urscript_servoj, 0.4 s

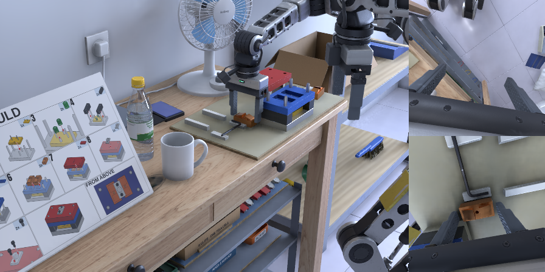R joints 88 48 -102 93 -92 76 -4, 474 -247 38, 0 0 -100, 76 -65 0, 70. L joints -24 131 46 119 129 -84 52, 339 220 282, 0 0 -100, 0 100 0, 110. Torso joints 333. Base. Camera 668 1279 754, -5 -89 -46, -100 5 0
servoj([1.5400, 0.8435, -1.7861, 1.6258, -1.6049, 1.3347, -0.0784]) # right
rq_move(93) # right
servoj([-0.4256, 2.2933, 0.8082, 2.0745, 2.2541, -1.4620, 0.9042]) # left
rq_move(0) # left
set_torso([0.333])
set_base([0.000, 0.000, 0.0000])

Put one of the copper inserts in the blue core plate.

servoj([1.5387, 0.8429, -1.7862, 1.6243, -1.6055, 1.3332, -0.0786]) # right
rq_move(186) # right
set_base([0.000, 0.000, -0.0001])
